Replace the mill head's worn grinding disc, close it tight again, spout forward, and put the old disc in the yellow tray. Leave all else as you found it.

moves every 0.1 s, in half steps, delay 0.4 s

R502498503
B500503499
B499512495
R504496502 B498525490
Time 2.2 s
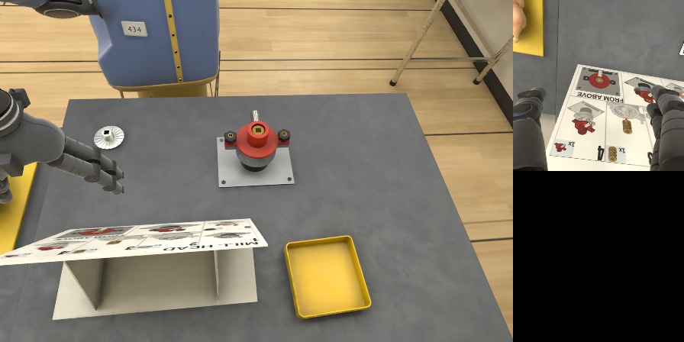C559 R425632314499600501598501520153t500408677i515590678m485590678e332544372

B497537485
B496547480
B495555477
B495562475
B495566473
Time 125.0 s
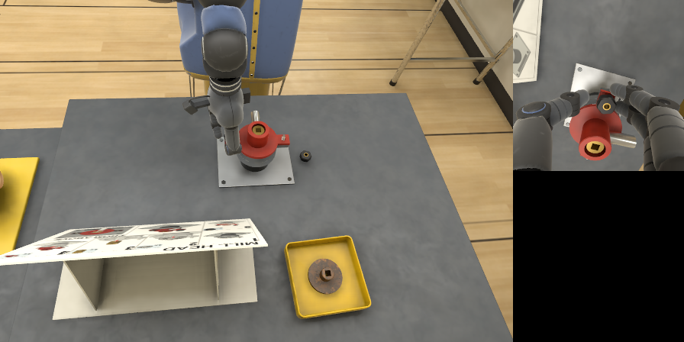C559 R495660364500600501469499595035t500474676i515526678m485536679e394545398

R451496499i500499500m500502501e452504517
R443498485e449508516
R439500487t500510498
R468498470t500513498i500501500
R508498447t500512498
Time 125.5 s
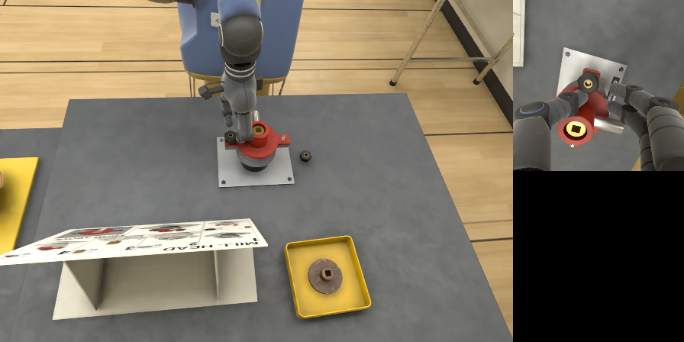C559 R499660374501600500469500595033t500470677i515525678m485525677e394544398

R543500459t500502500
R557500494t500498500e549494481
R562498515e547492486
R555498523m500487497
R530498547
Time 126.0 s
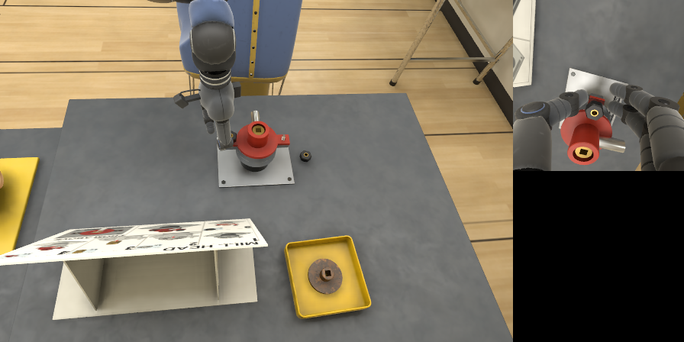C559 R490660365501600501469500595030t500474676i515526678m485526678e388546399

R497498562i500489498m500498500
R466496536m500501501
R456496496i500499500m500502501e457506514
R471500471t500502500e480506505
R485500467t500506499
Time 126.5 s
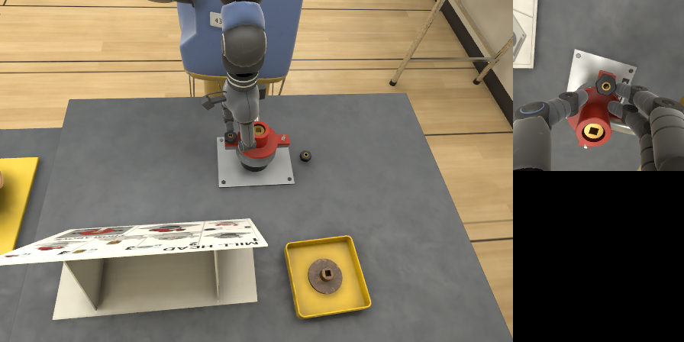C559 R502660369500600501469499595033t500472676i515531679m485525677e398544396

R500498479t500507499
R504496495498502501500t500504499
R505498501t500501500
Rt500499500
hold
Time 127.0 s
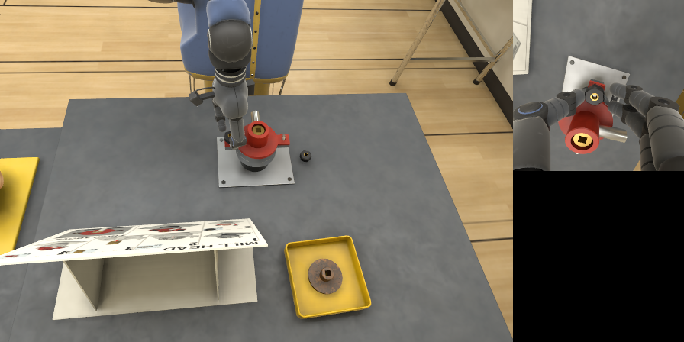C559 R496660369501600501469500595034t500470677i515526678m485526678e392545398

hold
Rt500505500i500495500m500495500
Rt500505500
Rt500505500i500495500m500494500
Rt500499500i500495500m500494500
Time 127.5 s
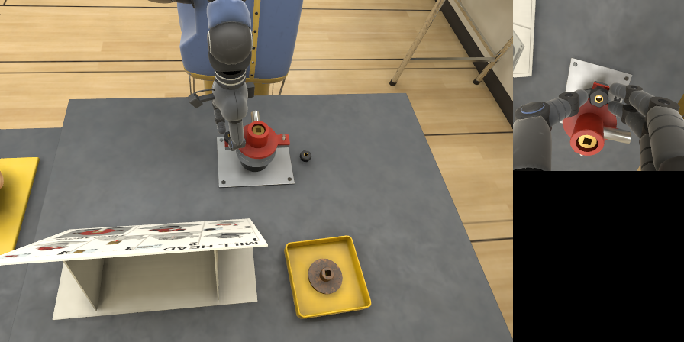C559 R496660368500600500470500595032t500472677i515526678m485526678e393545398

Rt500499500i500495500m500494500
Rt500506498i500497499m500496499
Rt500518494i500490496m500489496
Rt500528488i500482492m500482492
Rt500529486i500480491m500479490
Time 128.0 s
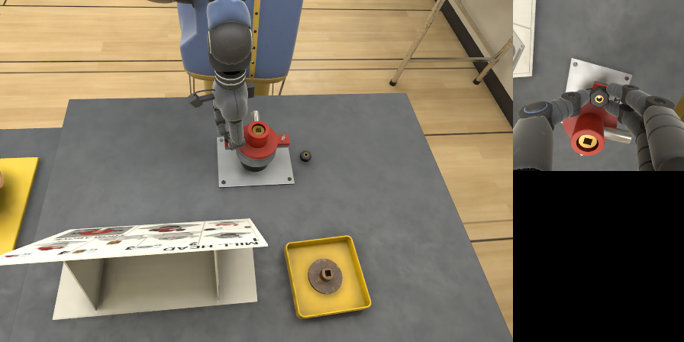C559 R496660368500600500470500595024t500474677i515520679m485520679e393545398

Rt500529486i500479491m500478490
Rt500528487
Ri500480492
hold
R502496503500514500500
R502496503500540500500
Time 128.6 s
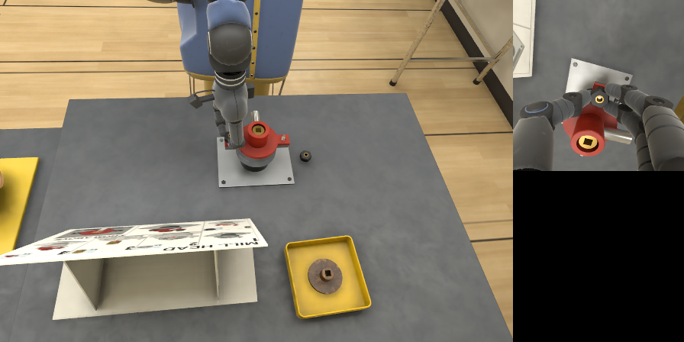C559 R496661368500600500470500595018t500478676i515518677m485519678e393545398

R502496503500558500500
R502496503500564500500e495510491
R504496502500560500500
R504496502500554500500
R504496502500540500500
hold
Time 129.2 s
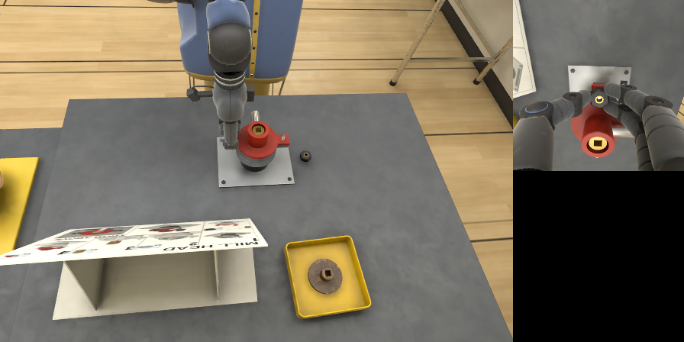C559 R495661368500600500499500600018t500478676i515518677m485519678e392547397

hold
R502496503500504500500
hold
hold
Rt500515495i500490497m500488496
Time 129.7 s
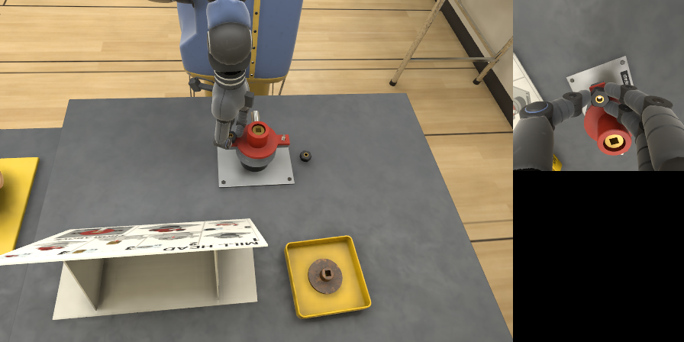C559 R496660368500600500530500595018t500478676i515518677m485519678e392548395

Rt500499500i500499500m500499500
Rt500499500i500501500m500501500
Rt500498500i500503500m500503500
Rt500498499i500504499m500504499
Rt500493500i500510500m500510500
Rt500491500i500512500m500509500
Rt500495500i500508501
hold
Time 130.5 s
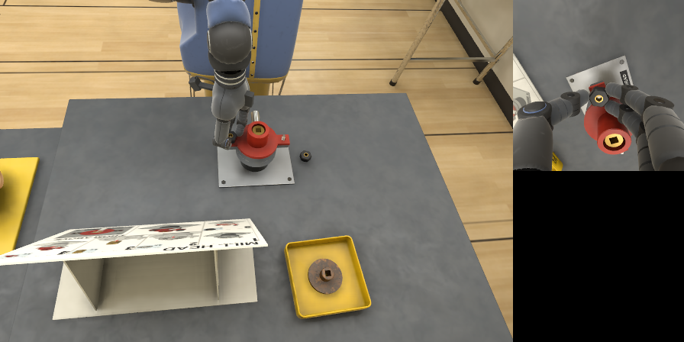C559 R496660368500600500531500595024t500474677i515520678m485522678e391548395

hold
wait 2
R504478502t500501500i500498500m500498500e500490512
R506458503t500507499i500494499m500494499e502478520
R522440506500498500500t500502499i500498499m500497499e514472520
R543438507500496500500t500508498i500493498m500494498e535470512
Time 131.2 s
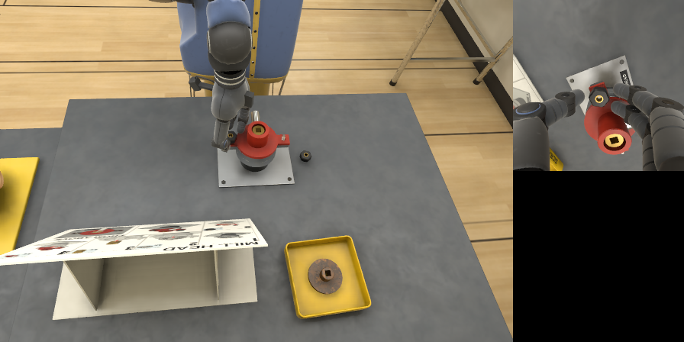C559 R496660368500600500532500595042t500467676i515531678m485531678e391548395

R572456509500494500500t500498501i500502501m500502501e562476499
R592476511500494500500m500503501
R602492512500492500500i500504501
R602498512500492500500
R603504514500492500500e593498480
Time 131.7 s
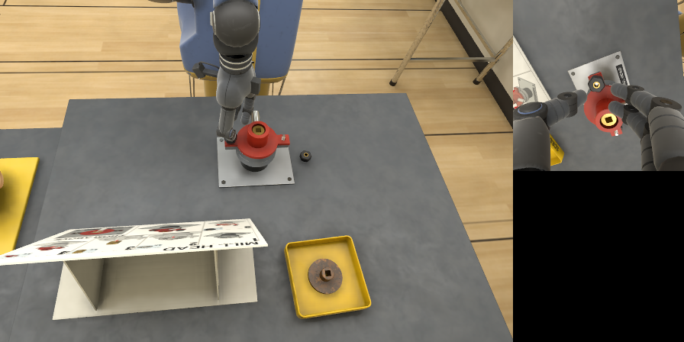C559 R502648369501600500530500595030t500473675i515526677m485526677e399541399

R600510513500494500500e591500481
R598524512499492498500e588510476
R589542510499492498500e580522470
R565564508499492498500e560536465
R541580506499492498500e541546460
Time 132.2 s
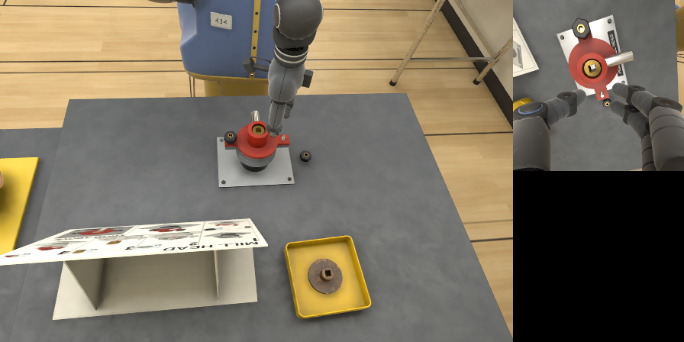C559 R525648371500600500524500597037t500470677i515529678m485529678e419539395

R524582505499492498500e525546460
R514574504499494498500e516542465
R509560504499492498500e512534472
R508544502499492498500e508526479
R505522501
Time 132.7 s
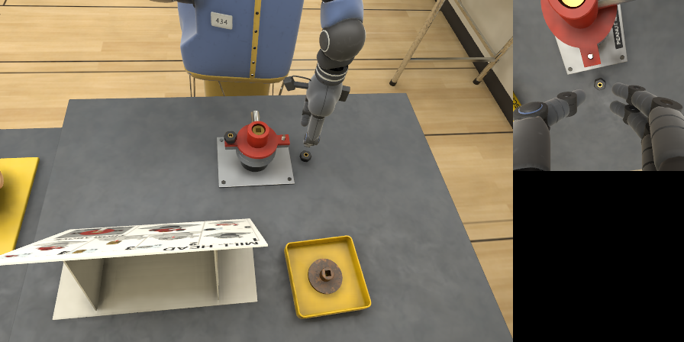C559 R545661373499600500517500599038t500470677i515530678m485529678e439545387

hold
hold
hold
R501512502
R501526502
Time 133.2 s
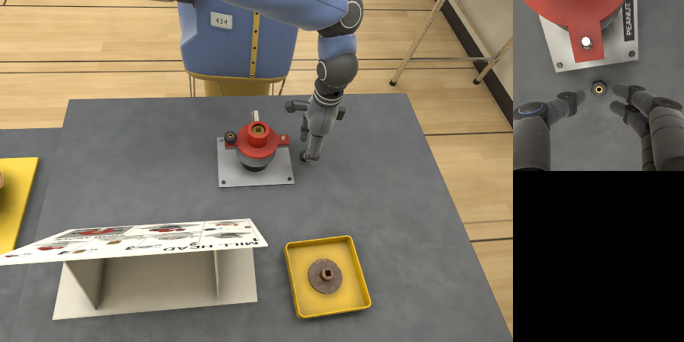C559 R547675373500600500511500599038t500470677i515530678m485529678e443552381

R501534502
R503534501
R501528502
R502520503
R502510503
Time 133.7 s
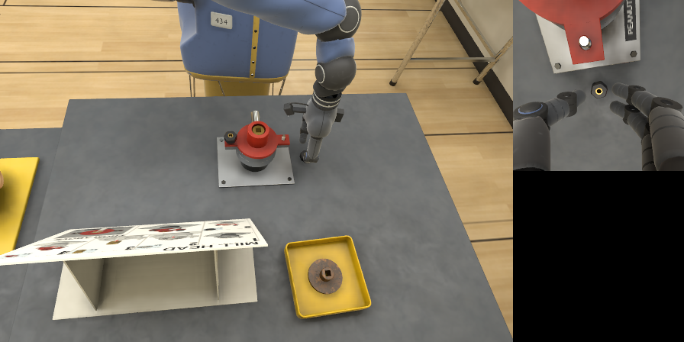C559 R547678373500600500511500599038t500470677i515530678m485529678e443554380

hold
hold
hold
Rt500505500i500495500m500495500
hold
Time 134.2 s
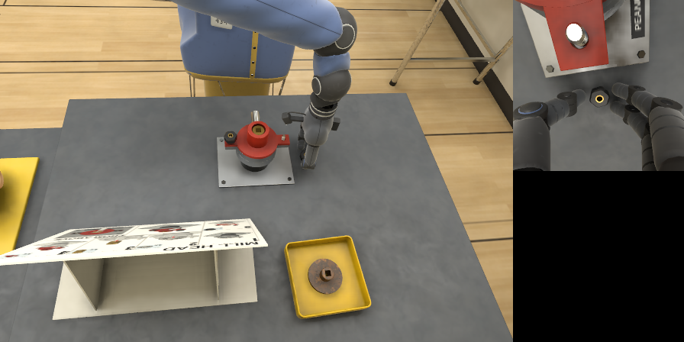C559 R547685373500600500511500599038t500470677i515530678m485529678e444558377

Rt500505500i500495500m500495500
Rt500505500i500495500m500495500
Rt500505500i500495500m500495500
Rt500505500i500495500m500495500
Rt500499500i500495500m500500499
Rt500503499i500498499m500498499
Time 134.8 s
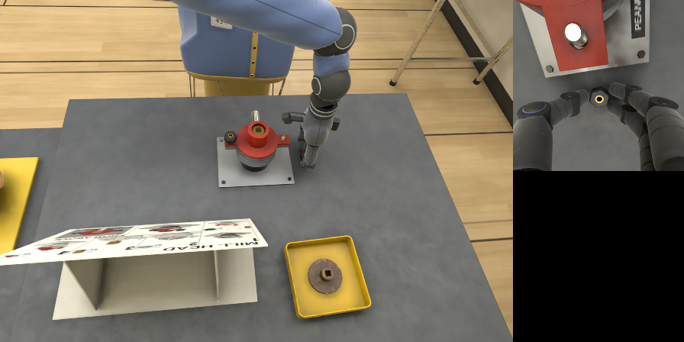C559 R547685373500600500511500599027t500475677i515525678m485524678e444558377

Rt500507497i500496498m500495498
Rt500509497m500494499
hold
Rt500507498
Ri500495498
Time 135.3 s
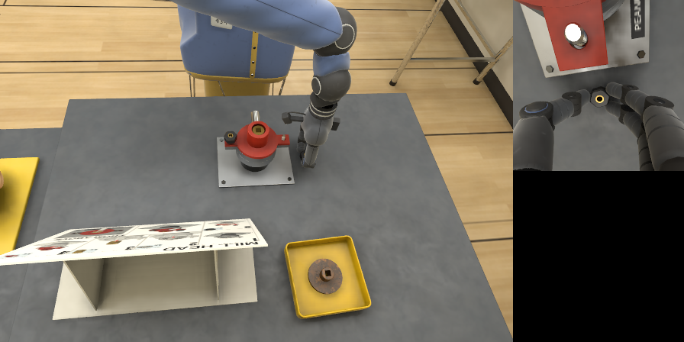C559 R547685373500600500511500599022t500477677i515521678m485522678e444558377

Rm500494498
hold
R501488502
R501468502e494482513
R498444501e488470523
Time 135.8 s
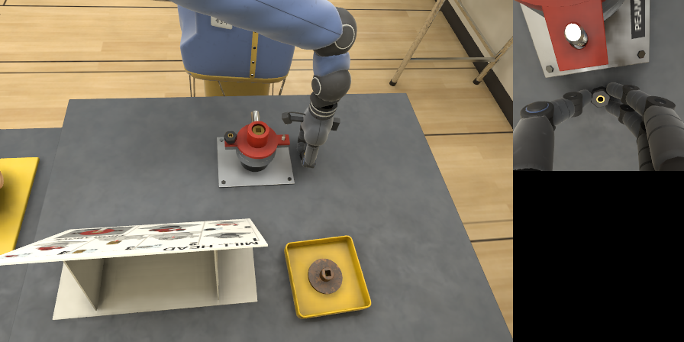C559 R547685373500600500511500599021t500478676i515521678m485522678e444558377

R497424502m500494498e482462529
R494410501t500508498e478456534
R491402501i500495499e477452536
R483402498t500509497i500494499m500493498e472454540
R468408498i500493498m500492497e462456541
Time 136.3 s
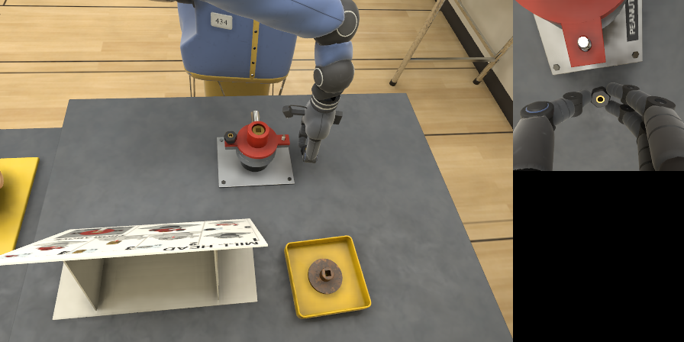C559 R546675373501600500511500599021t500478676i515521678m485522678e441552382

R450424497
R430444495
R434476495
R456512496
R481534499
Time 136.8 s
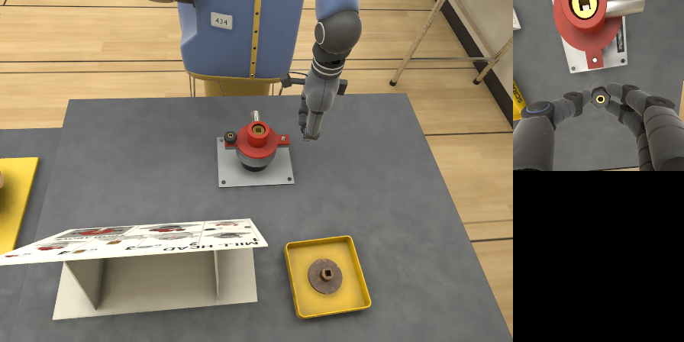C559 R541653372501600500511500599020t500479677i515521678m485522678e434542391

R497536502
R501524502
R501510502
hold
R502498503
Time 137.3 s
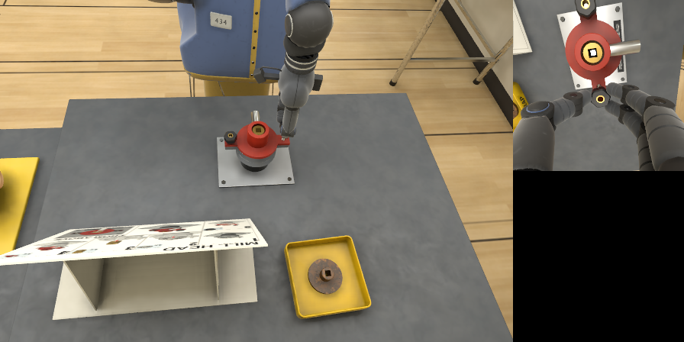C559 R528653371501600500511500599020t500478677i515521678m485521678e422542392

hold
R504502502e503498501
R503506501
R503510501
R501508502
R501506502
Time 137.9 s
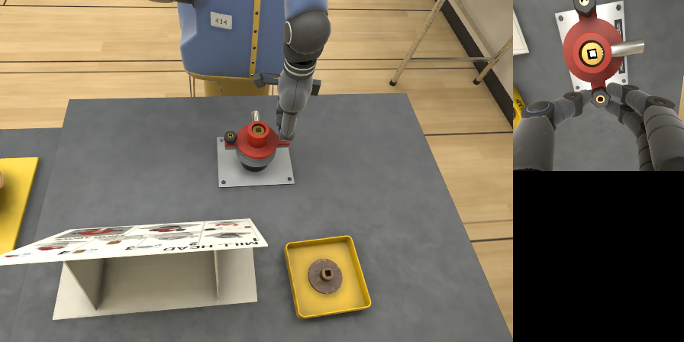C559 R528655371500600500511500599020t500478677i515521678m485521678e422542391

R501506502
R503508501
R503510501
R504508502
hold
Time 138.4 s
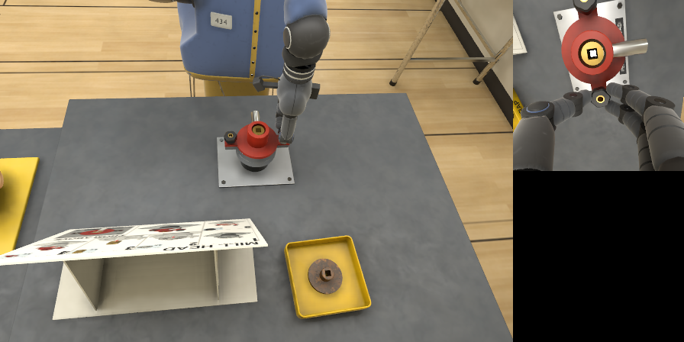C559 R528657371500600500511500599020t500478677i515521678m485521678e422543390

R501500502
hold
hold
Rt500505498i500497499m500496499
Rt500499500i500499500m500499500
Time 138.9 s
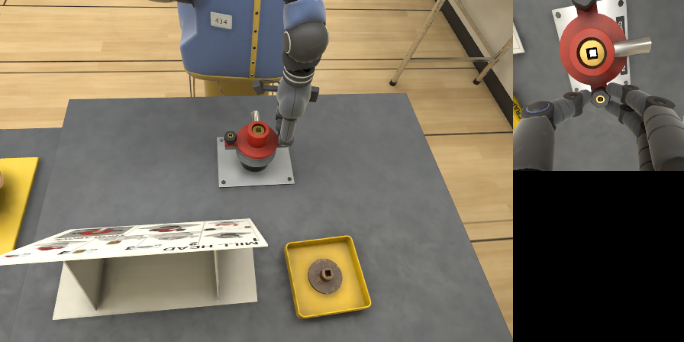C559 R528659371500600500511500599020t500478677i515521678m485521678e422544389

Rt500498500i500501500m500501500
Rt500497500i500503500m500503500
Rt500497500i500504500m500504500
Rt500497500i500504500m500504500
Rt500497500i500502500m500502500
Ri500501500
Ri500501500
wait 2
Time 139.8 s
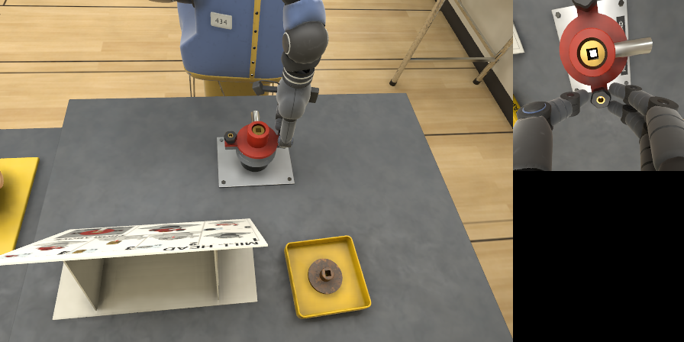C559 R528660371500600500511500599030t500473677i515526678m485526678e422544389

hold
R501498495
R501500481
R513502479
R536502486
R546502510i500494499m500495499
R536500549i500488498m500498500e523496503
R504498558i500489498e493492509
R466496534i500497499
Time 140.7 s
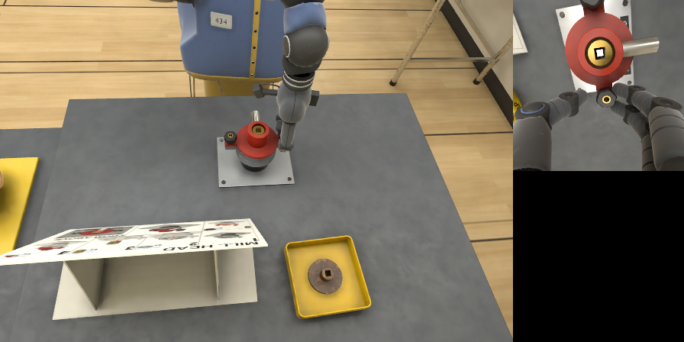C559 R529660368500600500511500599037t500472677i515532679m485530679e423545389

R445498509i500501500
R434500513
R447498501t500512498
R472498463t500513497e478506499
R506500443t500506499e512506493
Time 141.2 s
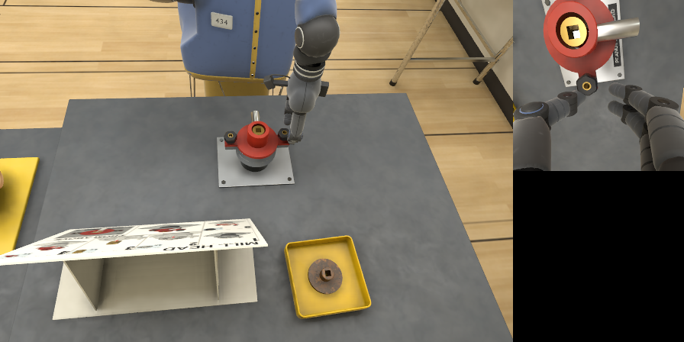C559 R533660375501600499511501599037t500466678i515525677m485526678e426544389

R537500460t500499500
R554500482
R562500491m500488497
R552498514m500488497
R536500549i500488498m500495499
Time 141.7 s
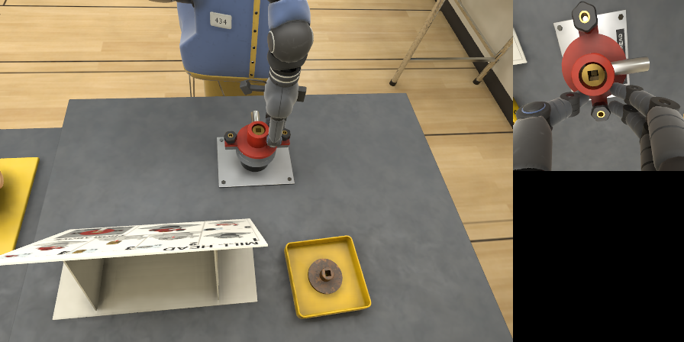C559 R524660369501600500511499599034t500475676i515526678m485535680e420545389

R504500558i500489498m500500501e491494505
R468496533i500496500m500502501e463494508
R446496511i500500501e444500507
R435500515m500501500
R446500504t500511498m500501500
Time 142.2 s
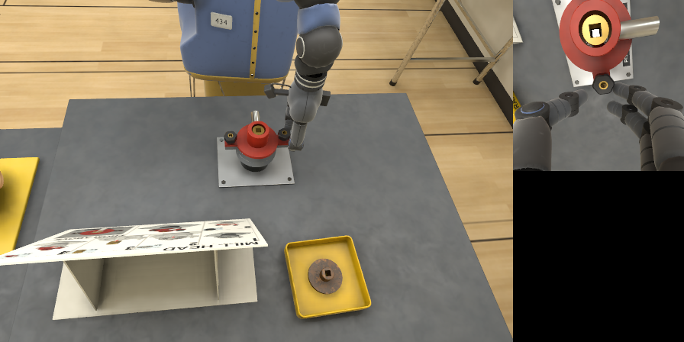C559 R535660371500600500511500599032t500473676i515529678m485524677e429545388

R472498463t500512498i500501500
R505498441t500506499
R537500460t500501500
R557500483t500498500e555498491
R563500493m500487498
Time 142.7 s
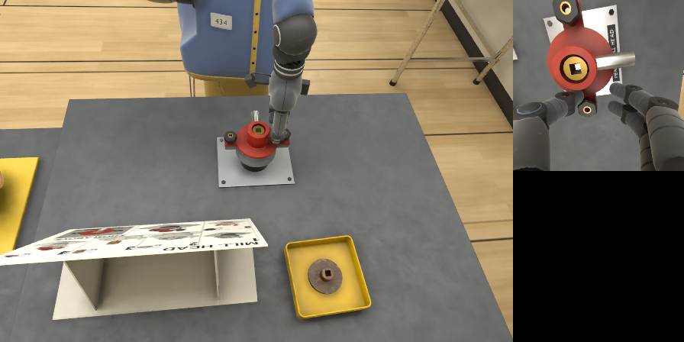C559 R523660376501600499511501599035t500469677i515526679m485526678e417544390

R553498515i500496499m500488498
R534500550i500488497m500496499
R501498557i500489497m500501500
R467496531i500497499
R448496510i500500501e447500508
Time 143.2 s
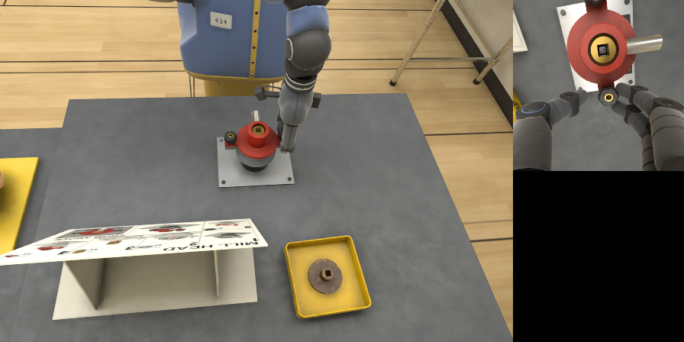C559 R531660368500600501511499599038t500473676i515537680m485529679e426545388

R437500516i500502501e442500511
R448498503t500511498
R472498463t500512498
R504498444
R537502460t500501500
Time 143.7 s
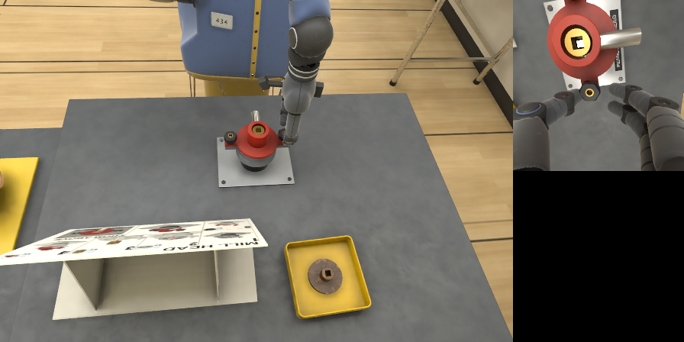C559 R528660375501600499511501599040t500463678i515525678m485526678e419544390

R557500483t500498500m500495499
R562500491m500487498e560498492
R552498514m500488497
R536500549i500488498m500496499
R504498558i500489497m500501500
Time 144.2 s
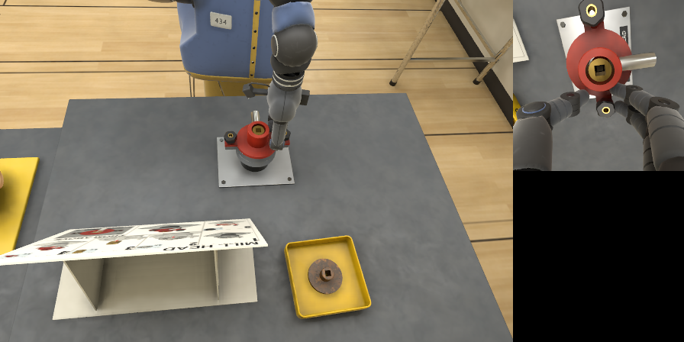C559 R525660368501600501511499599035t500475676i515526678m485537680e419546388

R466496534i500496499
R446496511i500500501e444500507
R436500514t500506499i500502501e441500509
R448498503t500511498
R472498463t500512498
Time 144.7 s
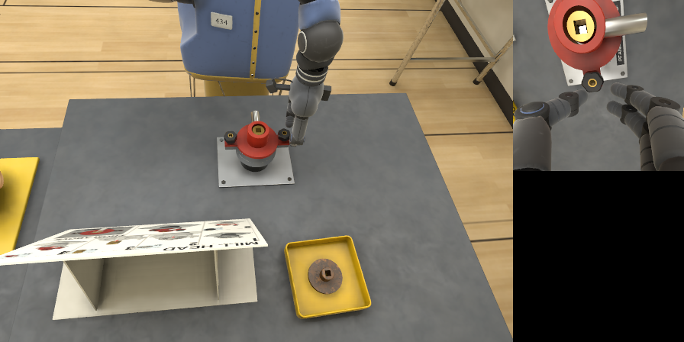C559 R534660375500600499511501599033t500470677i515525677m485525677e425545388

R504498444t500506499
R537500460t500499500
R557498483
R563500493m500487498e560498492
R553498515i500496499m500488498e546496499
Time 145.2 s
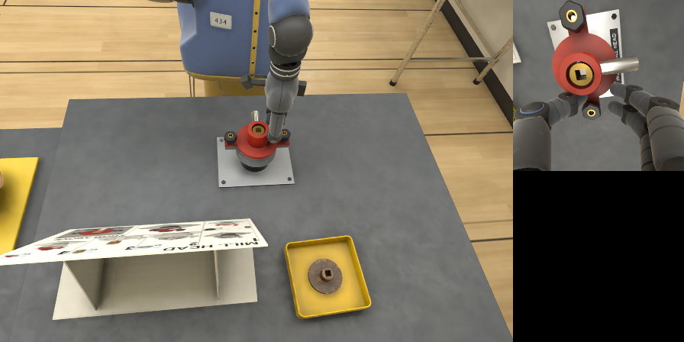C559 R522660373501600499511501599031t500473676i515527678m485526678e416545390

R534500550i500488497m500496499e522496501
R501500557i500489497m500501500
R467496531i500497499
R448498510i500500501
R437500516t500506499i500502501
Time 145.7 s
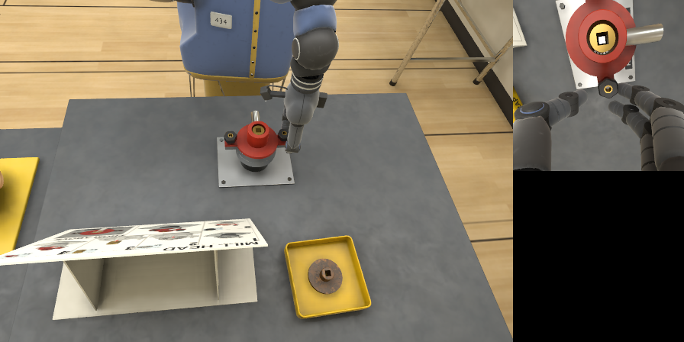C559 R533660368500600500511500599035t500472676i515534679m485526678e428545388

R448498503t500511498
R472496463t500512498e478504502
R504498444t500506499
R537500460t500499500
R546500492
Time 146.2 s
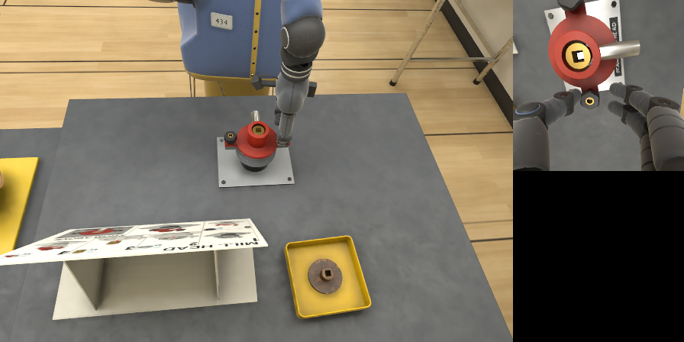C559 R526660375501600499511501599040t500464678i515526678m485526678e419545389

R531502517m500487498
R510498524m500488498
R503498517i500498500
Rm500499500
Rm500502501
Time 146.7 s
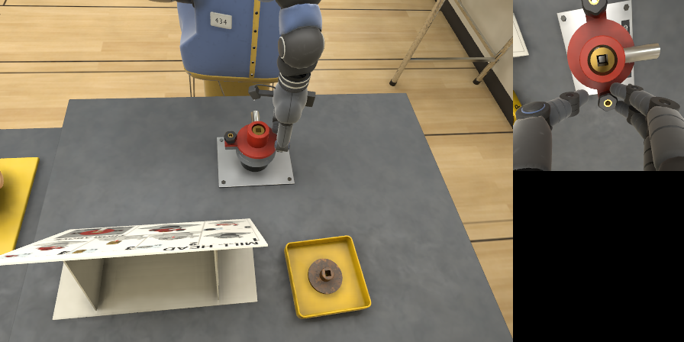C559 R527660368500600501511499599036t500473676i515528678m485534679e422546388

Rm500503501
R501498495
R500498479
R512500477
R535500484e535500496
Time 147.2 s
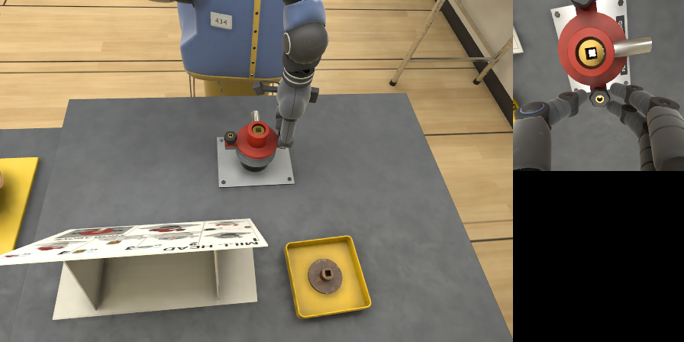C559 R528660371500600500511500599031t500472676i515526678m485525678e422546388

R546500510i500493499
R536500549i500487498
R504500558i500488497
R465498532i500497499
R446496511i500501500
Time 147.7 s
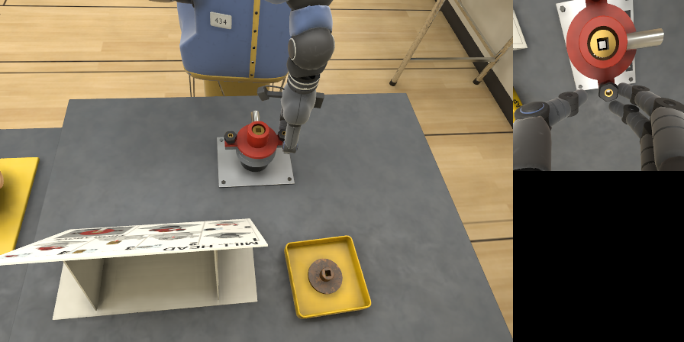C559 R532660368500600500511500599038t500472676i515537680m485527679e425546387

R435500515t500506499e441500509
R448498503t500511498i500502501
R472496463t500512498
R506498443t500505499
R537500460t500499500
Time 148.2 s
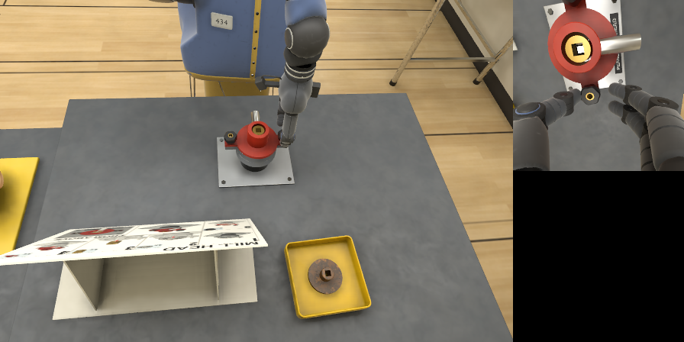C559 R526660375501600499511501599040t500464678i515525678m485527678e419545389

R557500483
R562500491m500487498e560500492
R552498514i500496499m500488497e545496497
R534500550i500488497m500496498e522496501
R502500559i500489497m500501500
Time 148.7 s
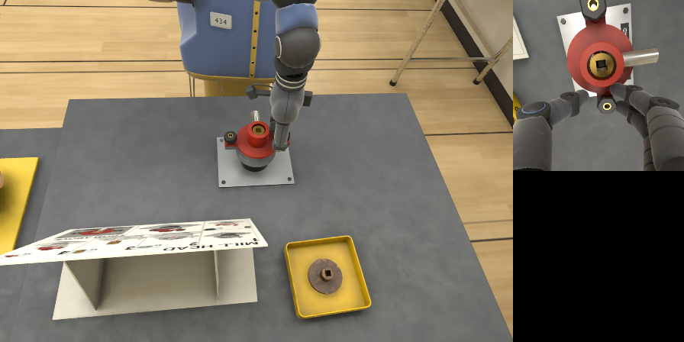C559 R527660368501600501511499599036t500473676i515527678m485537680e419546388

R468498533i500497499
R448496510
R436500514i500501501
R446498504t500511498
R472496463t500512498i500501501e478504502
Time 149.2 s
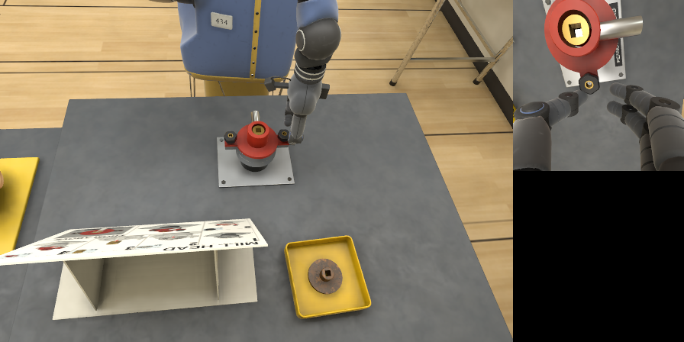C559 R534660375500600499511501599034t500469677i515525677m485525677e428545388

R506498443t500506499
R537500460t500499500
R555500484
R562500491m500487498
R552498514m500488498
